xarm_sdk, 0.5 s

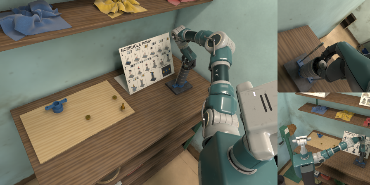R 125 -730 184, 0 -1 -100, -94 33 0, 23, tips 13 28 124, 24 66 125, 6 66 124, -9 40 63, -21 39 56. Base. Camera 340 260 886, 4 -69 -72, -98 -18 12
arm.set_servo_cartesian([125.3, -729.6, 184.2, -179.7, -0.2, -109.1])
arm.set_gripper_position(199)
arm.move_thumb(13.5, 28.1, 123.8)
arm.move_index(23.8, 65.5, 124.7)
arm.move_middle(6.4, 65.6, 124.2)
arm.move_ring(-9.4, 39.8, 62.5)
arm.move_little(-21.1, 38.9, 56.4)
base.move(0.0, 0.0, 0.0)

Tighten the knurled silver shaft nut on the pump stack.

arm.set_servo_cartesian([124.2, -728.8, 187.1, -180.2, -0.5, -55.7])
arm.set_gripper_position(209)
arm.move_thumb(14.6, 26.8, 124.8)
arm.move_index(23.6, 63.7, 125.6)
arm.move_middle(6.4, 67.7, 125.2)
arm.move_ring(-10.4, 39.8, 65.7)
arm.move_little(-21.1, 38.9, 59.4)
